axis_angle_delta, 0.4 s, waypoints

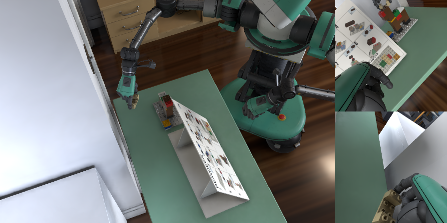R 644 -448 117, 0 -1 -100, 97 23 0, 38, tips 16 12 125, 14 85 125, 6 45 63, -10 43 56, -22 42 51. L 486 56 123, 0 -4 -100, -52 85 -3, 30, tips 15 -16 124, 15 -77 125, 7 -44 74, -10 -40 66, -22 -39 59. Base. Camera 1369 249 1546, -44 -31 -84, -47 88 -8

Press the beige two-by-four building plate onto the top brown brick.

right position: -2.7 6.8 4.5; rotation: 0.02 0.00 -1.00 26.4; gripper: 2.3; thumb: 0.1 1.8 -0.2; index: 0.2 -1.8 -0.2; middle: 0.0 -0.1 0.0; ring: 0.0 0.0 0.0; little: 0.1 -0.1 0.0
left position: 0.0 0.0 0.0; gripper: 2.9; thumb: 0.0 0.0 0.0; index: 0.0 -0.1 0.0; middle: 0.0 0.0 0.0; ring: 0.0 0.0 0.0; little: 0.0 0.0 0.0
base: 0.0 0.0 0.0
